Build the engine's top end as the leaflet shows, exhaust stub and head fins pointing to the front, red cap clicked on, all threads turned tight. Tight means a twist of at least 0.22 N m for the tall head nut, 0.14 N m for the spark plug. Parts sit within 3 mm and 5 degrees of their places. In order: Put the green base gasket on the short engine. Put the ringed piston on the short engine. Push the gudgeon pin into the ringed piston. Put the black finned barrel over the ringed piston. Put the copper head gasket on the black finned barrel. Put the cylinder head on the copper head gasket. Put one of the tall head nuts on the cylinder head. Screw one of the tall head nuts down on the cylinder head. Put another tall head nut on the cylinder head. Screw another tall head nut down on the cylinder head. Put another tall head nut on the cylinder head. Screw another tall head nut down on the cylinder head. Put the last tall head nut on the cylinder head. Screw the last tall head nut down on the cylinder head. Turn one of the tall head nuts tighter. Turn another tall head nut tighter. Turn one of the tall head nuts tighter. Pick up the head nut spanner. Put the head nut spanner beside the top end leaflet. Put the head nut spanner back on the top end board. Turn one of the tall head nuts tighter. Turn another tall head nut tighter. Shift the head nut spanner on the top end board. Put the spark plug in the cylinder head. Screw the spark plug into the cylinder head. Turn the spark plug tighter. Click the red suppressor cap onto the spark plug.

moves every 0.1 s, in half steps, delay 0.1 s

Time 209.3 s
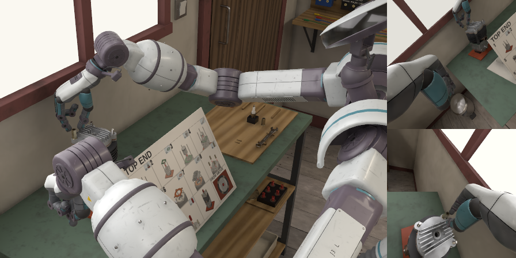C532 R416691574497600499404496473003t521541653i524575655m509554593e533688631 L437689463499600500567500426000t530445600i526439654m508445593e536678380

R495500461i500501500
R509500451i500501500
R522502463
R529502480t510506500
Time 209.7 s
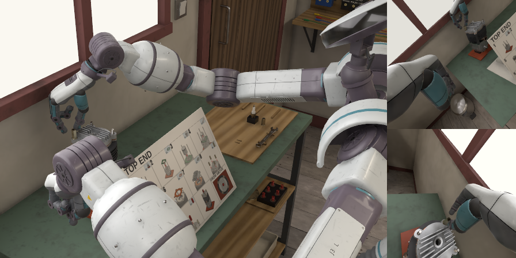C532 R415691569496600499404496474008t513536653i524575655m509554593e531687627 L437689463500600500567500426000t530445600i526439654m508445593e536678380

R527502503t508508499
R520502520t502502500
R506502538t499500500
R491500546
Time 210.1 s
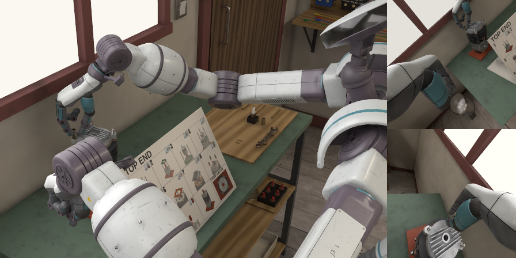C532 R420691567496600499404496473002t524543653i524575655m509554593e533690630 L437689462500600500567500426000t530445600i526439654m508445593e537678380

R477500541e499484510
R470502527i499495499
R473500500i500496499
R480498480i500499500
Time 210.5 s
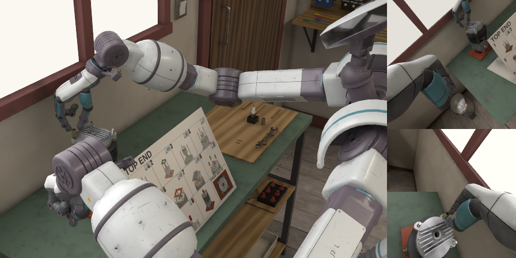C532 R416691574496600499404496473003t522542653i524575655m509554593e533688631 L437689463500600500567500426000t530445600i526439654m508445593e536678380

R495498461
R509500451
R522502463
R527502479t509506500
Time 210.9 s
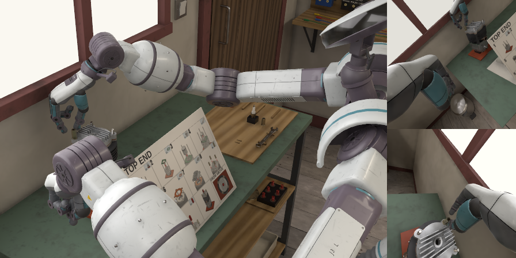C532 R415691569497600499404496474008t514536653i524575655m509554593e531687627 L437689463500600500567500426000t530445600i526439654m508445593e536678380

R518502495t507507499
Rt501502500
Rt499500500
R500500500
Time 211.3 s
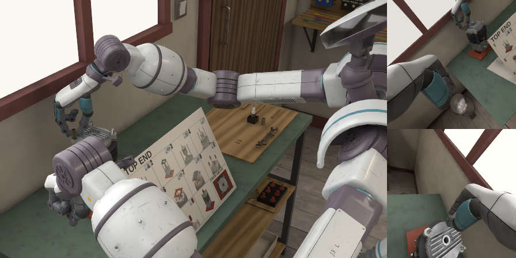C532 R419691566496600499404496473002t523542653i524575655m509554593e532689628 L437689462500600500567500426000t530445600i526439654m508445593e537678380

Re502492507
Re502476518
Re503456532
Re505444539
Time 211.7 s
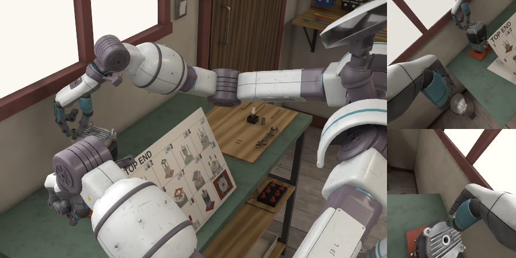C532 R419691566496600499404496473002t522542653i524575655m509554593e532687630 L437689463500600500567500426000t530445600i526439654m508445593e536678380

Re506440538
R501500501e506438535
Re506442529
Re506448524
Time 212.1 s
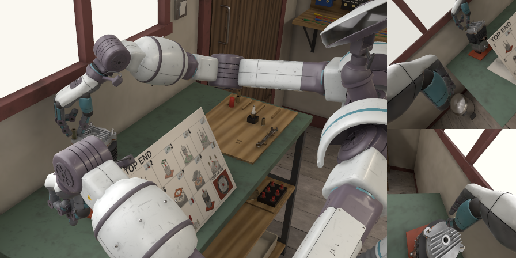C532 R419691566496600500404496473002t522542653i524575655m509554593e533674637 L437689463499600500567500426000t530445600i526439654m508445593e537677380

hold
hold
hold
hold
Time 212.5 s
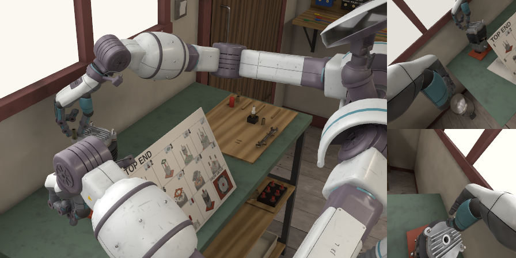C532 R419691566496600499404496473002t522542653i524575655m509554593e534668640 L437689463499600500567500426000t530445600i526439654m508445593e537677380

hold
R500472500t500498500i500502500
R503442503t500494500i499505500
R521428516t500494500i499506500e507462517
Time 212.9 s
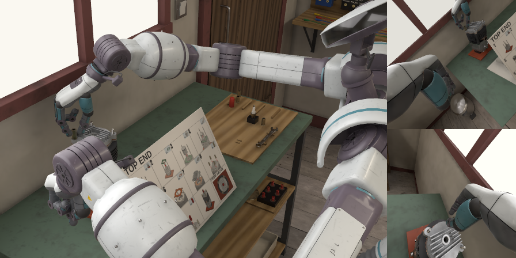C532 R419691566496600499404496473002t522542653i524575655m509554593e533667640 L437689463500600500567500426000t530445600i526439654m508445593e537677380

R543442533e523472540
R564474555500498500500e543492566
R579512565
R585534570
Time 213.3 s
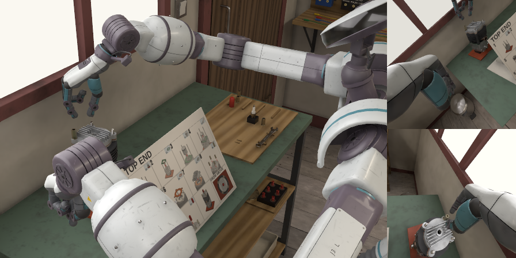C532 R426678572495600499404495473011t521536653i523580655m509554593e538662648 L437689462499600500567500426000t530445600i526439654m508445593e537677380

R583536569
R584536568500498497500
R587536567e583520572
R587534567500498497500
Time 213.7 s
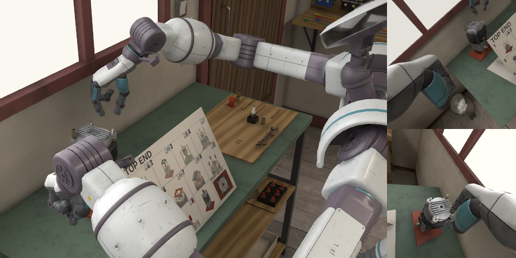C532 R442684585495600499404495473012t521535653i523581655m509554593e553669665 L437689463499600500567500426000t530445600i526439654m508445593e537678380

R586536569
R586536569500498497500
R586536569500498497500
R586536569e605508554
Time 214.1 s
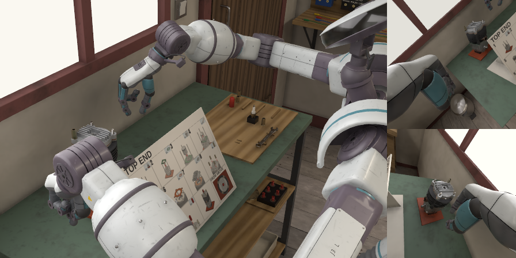C532 R462692600495600499404495471012t521535653i523581655m509554593e573673679 L437689463499600500567500426000t530445600i526439654m508445593e537678380

R584536568499498499500e609502549
R586536569
R586534569500498497500
R584534568500498497500
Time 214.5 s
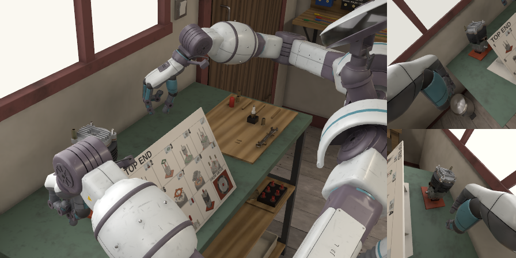C532 R477698613495600499405495470012t521535653i523581655m509554593e596674690 L437689463499600500567500426000t530445600i526439654m508445593e537678380

R584534568
R586536566499498499500
R584534568499498499500
R584534568e624464512
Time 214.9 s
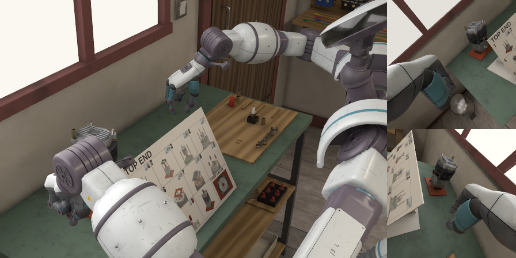C532 R495705627495600499405495469012t521535653i523581655m509554593e620673696 L437689463499600500567500426000t530445600i526439654m508445593e537678380

R584534568500498497500e621454506
R584534568
R584534568499498499500
R584534568499498499500
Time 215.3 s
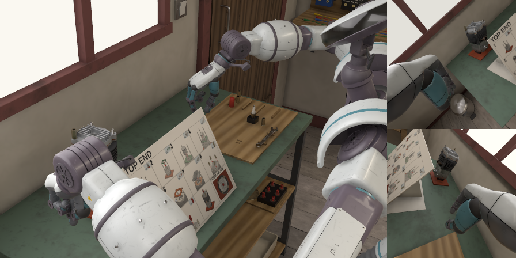C532 R513712642496600499405496468012t521535653i523581655m509554593e646664697 L437689463499600500567500426000t530445600i526439654m508445593e537678380

R586534569
R584534568
R584534568
R584534568499498499500
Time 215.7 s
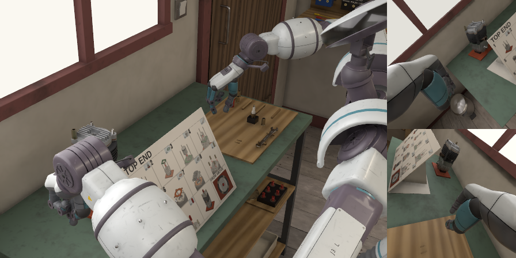C532 R533720658496600499406496467012t521535653i523581655m509554593e668653694 L437689463499600500567500426000t530445600i526439654m508445593e537678380

R584534568
R584534568500498500500e566458468
R586536566
R584534568
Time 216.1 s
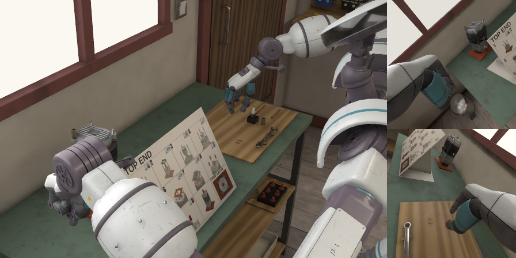C532 R548727670496600499406496466012t521535653i523581655m509554593e684642687 L437689463499600500567500426000t530445600i526439654m508445593e537678380

R584534568500498497500
R581532565
R578532562
R564526552
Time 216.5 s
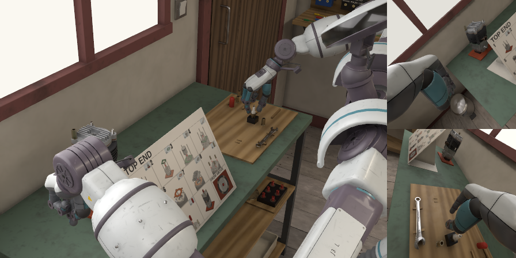C532 R566734684496600499407496465012t521535653i523581655m509554593e694636681 L437689463499600500567500426000t530445600i526439654m508445593e537677380

R546520539
R524510519501498499500
hold
R500500500
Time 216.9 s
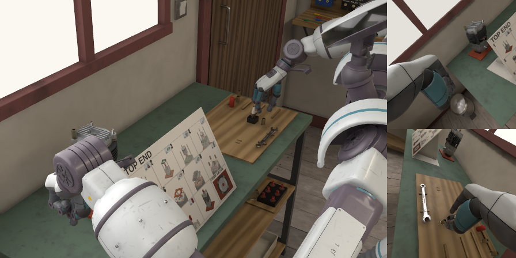C532 R578739694496600499407496464012t521535653i523581655m509554593e699636678 L437689463499600500567500426000t530445600i526439654m508445593e537678380

hold
hold
R500510500500492500500
R500520497499486501500
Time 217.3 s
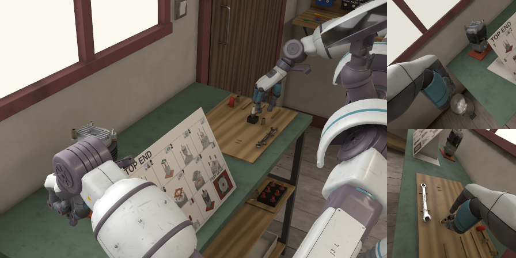C532 R578739694496600499407496464012t521535653i523581655m509554593e699636678 L437689463500600500567500426000t530445600i526439654m508445593e537678380

R497526497499484501500
R497526500499486501500
R499526499
R500526500
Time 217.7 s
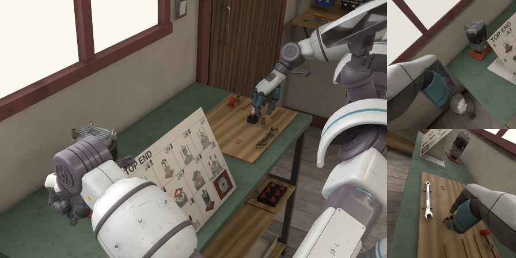C532 R578744694496600498411495454012t521535653i523581655m509554593e696639680 L437689463500600500567500426000t530445600i526439654m508445593e537678380

R501526499
R500522500
R500514500
hold
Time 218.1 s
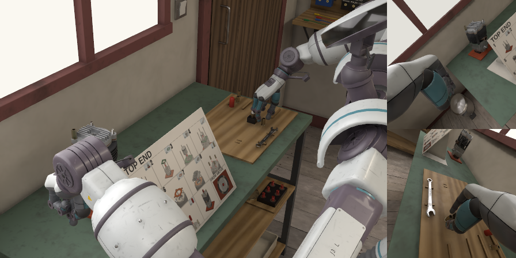C532 R578749694496600498411495454012t521535653i523581655m509554593e694641682 L437689463499600500567500426000t530445600i526439654m508445593e537678380

hold
hold
Rt500505500i500496500
Rt500506500i501495500
Rt500506500i501495500
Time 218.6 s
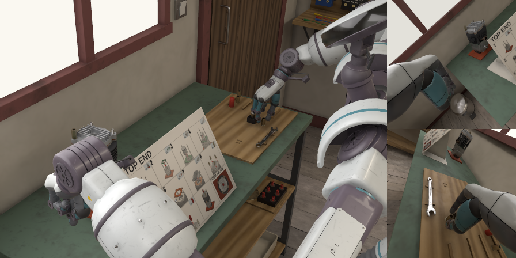C532 R578749694496600498411495454011t521536653i523580655m509554593e694641682 L437689463499600500567500426000t530445600i526439654m508445593e537678380

Rt500505500i501495500
Rt500505500i500495500
Rt500505500i500495500
Rt500502499i500498499
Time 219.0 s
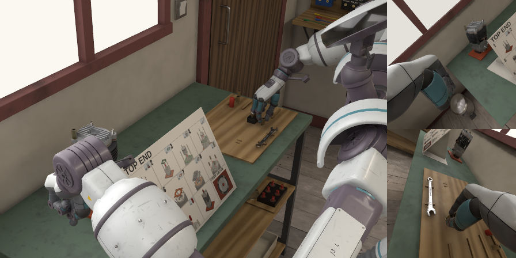C532 R578749694496600498411495454001t521543654i524574655m509554593e694641682 L437689463499600500567500426000t530445600i526439654m508445593e537678380

Rt500506498i501494498m500500498
Rt501510496i502490496m500499496
Rt501512496i502489496
Ri502488496m500500496
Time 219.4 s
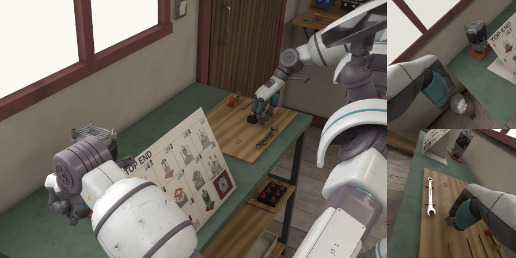C532 R578749694496600498411495454000t521544653i524573655m509554591e694641682 L437689463499600500567500426000t530445600i526439654m508445593e537678380

Rt502511497m500500496
Rm500500496
Rm500500496
hold
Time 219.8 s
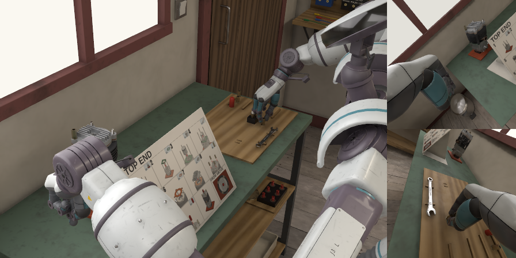C532 R578749694496600498411495454000t521544653i524572654m509554586e694641682 L437689463499600500567500426000t530445600i526439654m508445593e537678380

R497486497m500500496e505504497
R491462492
R473448476501500499500m500500496
R448452453501502499500
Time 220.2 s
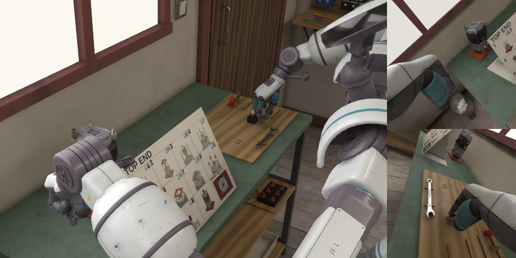C532 R577746693496600498411495454000t521544653i524572654m509554582e695641681 L437689463500600500567500426000t530445600i526439654m508445593e537678380

R426460436499504499500
R418464432t503512497m500502499
R418464432500504500500
R421464432
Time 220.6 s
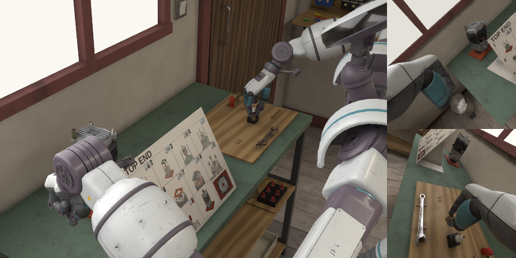C532 R564737681497600498411496456000t521544653i524572654m509554579e690641684 L437689463500600500567500426000t530445600i526439654m508445593e536678380

R423462431500504503500
R423462431
R421462432499504501500
R420462434500504500500
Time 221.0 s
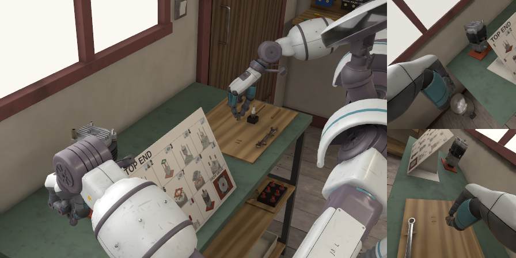C532 R548729667496600498409496458000t521544653i524572655m509556579e680646689 L437689463500600499567500426000t530445600i526439654m508445593e536678380

R420462434500504500500
R421462432
R421464432500504503500
R421464432
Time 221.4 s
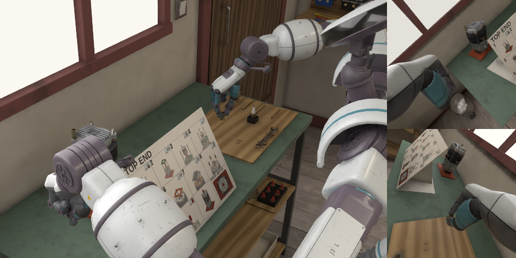C532 R531721653497600498408496460000t521544653i524572655m509556579e664656695 L437689463500600499567500426000t530445600i526439654m508445593e536678380

R421464432501504501500e399542514
R420462431500504500500e391536510
R420462431500504500500e390530506
R423464431e388532499
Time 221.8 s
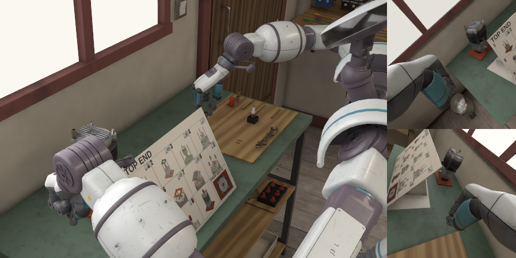C532 R515714638497600498407496463000t521544653i524572655m509556579e643665697 L437689463500600499567500426000t530445600i526439654m508445593e536678380

R421462432501504501500e385528493
R421462432
R421462432501504501500
R421462432
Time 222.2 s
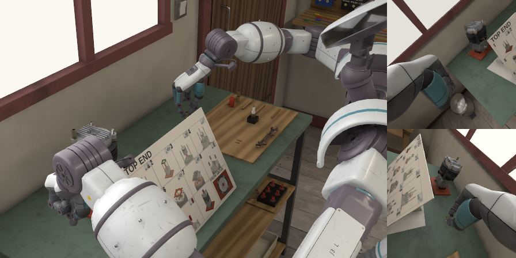C532 R500707626497600498406496465000t521544653i524572655m509556579e618671696 L437689463500600499567500426000t530445600i526439654m508445593e536678380

R423464431500504503500
R423464431e389498465
R421464432500504500500e390492461
R421462432500504500500e394490456
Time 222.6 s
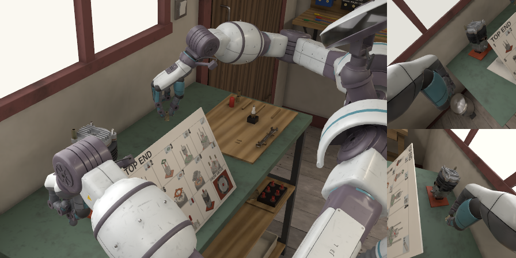C532 R484699611496600498405496468000t521544653i524572655m509556579e594673689 L437689463500600499567500426000t530445600i526439654m508445593e536678380

R423464431501504501500t504512496i501490497e397488450
R423464431e401488446
R423462431500504503500e403482443
R421462432e409478440
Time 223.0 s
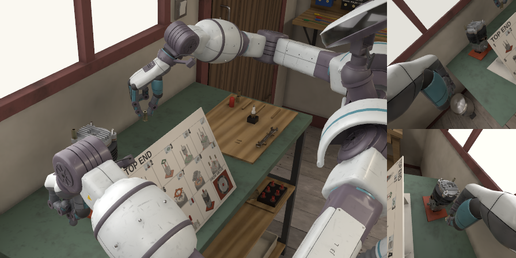C532 R467691597497600498405497470000t522545653i524573655m509556579e572670679 L437689463500600499567500426000t530445600i526439654m508445593e536677380

R423464433500504503500
R424468435501504501500
R441490449t502510497i502488496
R467518471
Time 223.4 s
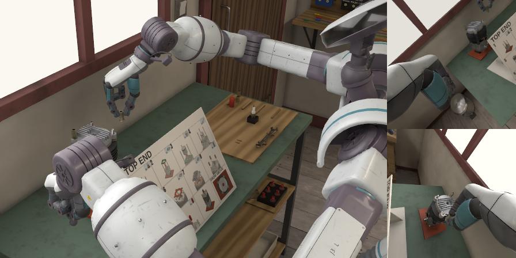C532 R449683581497600498404497473000t522545653i524573655m509556579e553666665 L437689463500600499567500426000t530445600i526439654m508445593e536677380

R490532491
R499520501
R502504504
hold
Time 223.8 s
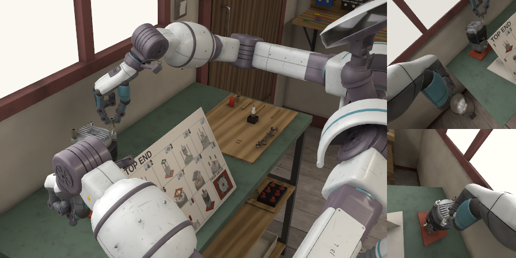C532 R445686577497600499404497473000t522545653i524573655m509556579e550667661 L437689463500600500567500426000t530445600i526439654m508445593e537677380

hold
hold
hold
hold
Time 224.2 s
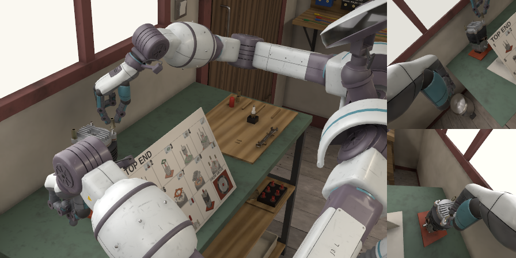C532 R445686577496600499404496473000t522545653i524573655m509556579e550668662 L437689463500600500567500426000t530445600i526439654m508445593e537677380

R500500500
hold
R499504501499502501500
R499506504497502503500
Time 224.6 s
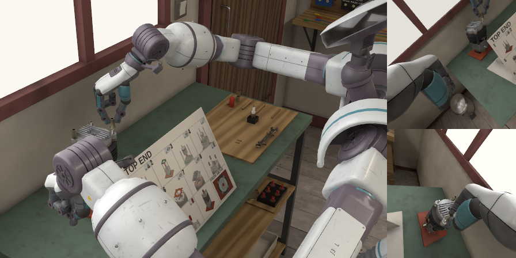C532 R445687577496600499404496473000t522545653i524573655m509556579e550668662 L437689463499600500567500426000t530445600i526439654m508445593e537677380

R499510504497502503500
R500510503
R500512500
R501510499
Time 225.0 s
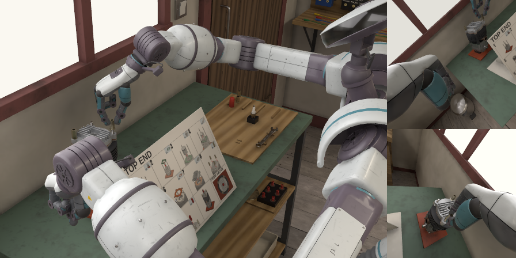C532 R444689578494600497403494475000t522545653i524572655m509556579e551669662 L437689463499600500567500426000t530445600i526439654m508445593e537677380

R501510499t500510497
R500508500e503500503
R500510500i501492498e503500503
R500508500e503500503
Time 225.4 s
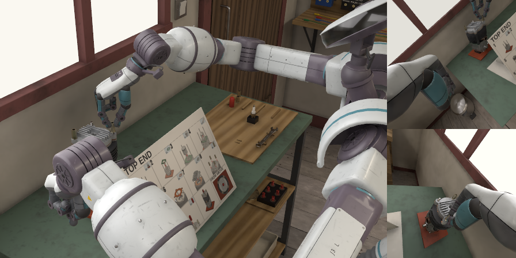C532 R444691578494600497403494475000t522546653i525570654m509556579e552670663 L437689463499600500567500426000t530445600i526440654m508445593e537677380

hold
Rt502509497i502491497
R499504501
hold
Rt501507498i501492498
Rt500503499i500497499
Rt500501500i500499500
Rt500501500i500500499
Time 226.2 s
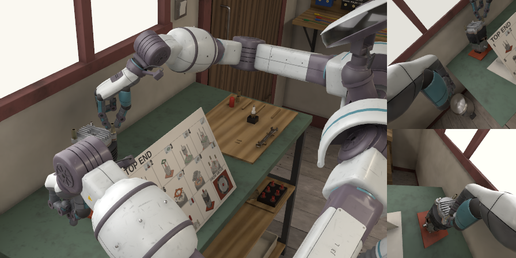C532 R444691577494600497404494475000t522544653i525572655m509556579e552670663 L437689463499600500567500426000t530445600i526439654m508445593e537677380

Rt500500499
Rt500500499i500500499
hold
hold
hold
